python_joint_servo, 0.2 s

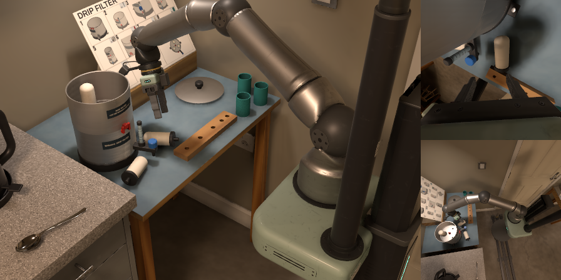R joints 16 62 15 62 -5 81 -33, 620 -58 908, -38 19 -90, 41 -84 -35, 64. Torso joints 574. Base. Camera -284 892 1809, 48 -63 -61, -80 -60 -1
arm.servo_j([0.279, 1.081, 0.259, 1.084, -0.080, 1.412, -0.581])
arm.gripper.move(0.064)
torso.move(0.574)
base.move(0.000, 0.000, 0.000)

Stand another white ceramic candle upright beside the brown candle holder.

arm.servo_j([0.249, 1.222, 0.236, 0.912, -0.110, 1.520, -0.603])
